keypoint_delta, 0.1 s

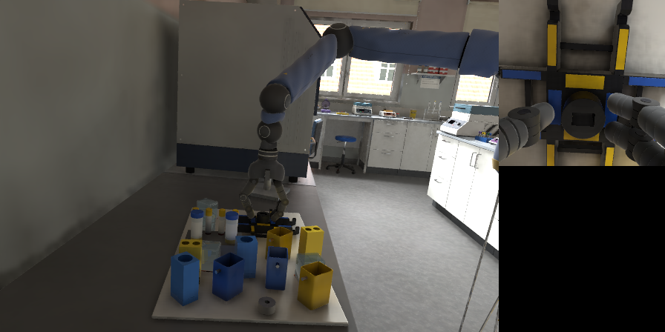R 71 403 1045, 0 100 0, 100 0 2, 50, tips 0 -39 177, 15 34 178, -15 34 178. Base. Camera 463, 2 24 97, 100 -7 0

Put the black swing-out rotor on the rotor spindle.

R501504499521499501477499500t500512500i500488500m500488500 B500500500
